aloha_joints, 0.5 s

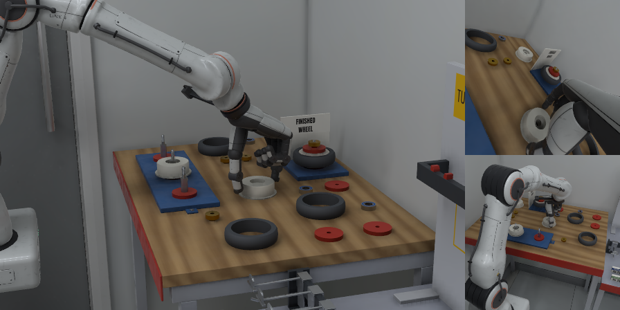R joints 15 17 101 25 46 -76, 676 -55 34, -1 0 -100, 90 43 -1, 59, tips 21 11 177, 21 122 178, 9 62 105, -14 57 94, -30 55 84. Torso joints 383. Base. Camera 220 -1579 590, 24 92 -30, 97 -26 -2
[0.254, 0.294, 1.755, 0.444, 0.796, -1.327, 0.44, 0.021, 0.011, 0.177, 0.021, 0.122, 0.178, 0.009, 0.062, 0.105, -0.014, 0.057, 0.094, -0.030, 0.055, 0.084, 0.383, 0.000, 0.000, 0.000]

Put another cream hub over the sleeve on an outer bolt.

[0.253, 0.300, 1.764, 0.463, 0.779, -1.338, 0.40, 0.021, 0.015, 0.177, 0.021, 0.118, 0.178, 0.009, 0.062, 0.105, -0.014, 0.057, 0.094, -0.030, 0.056, 0.084, 0.383, 0.000, 0.000, 0.000]
